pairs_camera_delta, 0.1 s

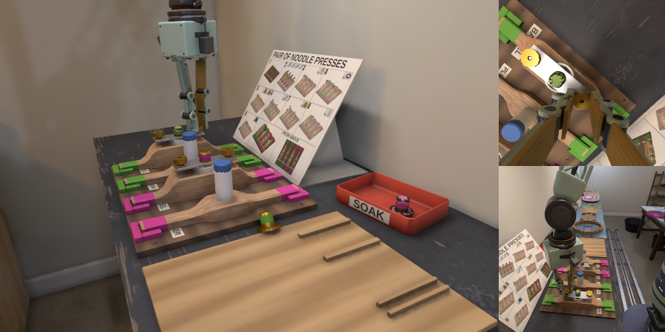R -135 -116 921, 4 93 37, 53 -33 78, 25. Camera 329, -3 -93 -37

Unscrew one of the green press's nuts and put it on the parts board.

rotation rx=-0.6 ry=-18.1 rz=-7.2 grip=-8
